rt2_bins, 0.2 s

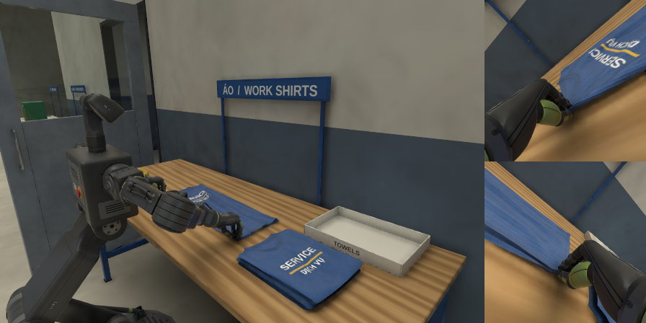R 398 -326 25, 35 1 -94, 94 1 35, 0, tips 16 38 124, 21 52 126, 4 49 125, -12 47 122, -28 49 109. L 384 299 24, 35 0 -94, -94 -1 -35, 1, tips 15 -36 126, 22 -51 126, 1 -51 126, -12 -47 122, -27 -49 109. Base. Camera -243 -1181 619, 61 75 -26, 77 -64 -3

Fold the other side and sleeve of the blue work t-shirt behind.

0 125 128 127 128 128 128 255 128 128 128 128 128 128 128 128 128 128 128 128 128 128 128 125 128 128 128 128 128 255 128 128 128 128 128 128 128 128 128 128 128 128 128 128 128 128 128 128
